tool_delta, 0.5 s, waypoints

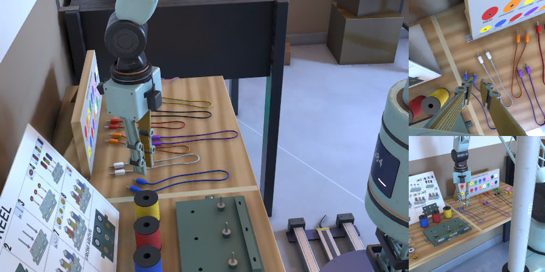R -166 703 941, 1 100 2, 38 -2 93, 22. Base. Camera 766, -1 56 83, 100 2 0

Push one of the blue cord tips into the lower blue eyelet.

R496491506502500502500 B500500500
